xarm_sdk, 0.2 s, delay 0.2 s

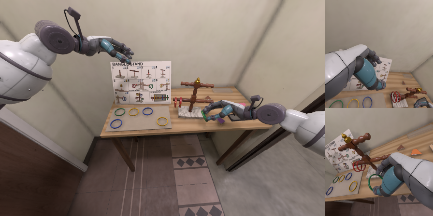R 661 -221 106, -8 83 -55, 98 -5 -21, 47, tips 21 23 153, 34 87 155, 9 92 155. L 764 210 366, 15 -81 -57, -98 -18 0, 67, tips 21 -14 153, 34 -102 154, 9 -102 154. Base. Camera 230 6 554, 72 5 -70, 7 -100 0
right.set_servo_cartesian([660.7, -221.0, 106.3, -158.9, -54.2, 69.8])
right.set_gripper_position(334)
right.move_thumb(20.5, 22.6, 153.3)
right.move_index(33.5, 87.1, 154.6)
right.move_middle(9.0, 92.2, 154.8)
left.set_servo_cartesian([763.6, 210.0, 365.7, -179.7, -55.1, -79.6])
left.set_gripper_position(482)
left.move_thumb(21.1, -14.1, 153.4)
left.move_index(33.7, -102.1, 154.4)
left.move_middle(9.1, -102.0, 154.3)
base.move(0.0, 0.0, 0.0)

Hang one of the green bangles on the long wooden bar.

right.set_servo_cartesian([688.0, -291.9, 113.5, -137.5, -58.5, 40.3])
right.set_gripper_position(229)
right.move_thumb(22.3, 38.1, 150.6)
right.move_index(32.7, 82.0, 153.0)
right.move_middle(8.8, 83.0, 152.1)
left.set_servo_cartesian([763.9, 210.0, 365.5, -179.7, -55.0, -79.6])
left.set_gripper_position(486)
left.move_thumb(21.2, -13.2, 153.4)
left.move_index(33.7, -102.3, 154.5)
left.move_middle(9.1, -102.1, 154.4)
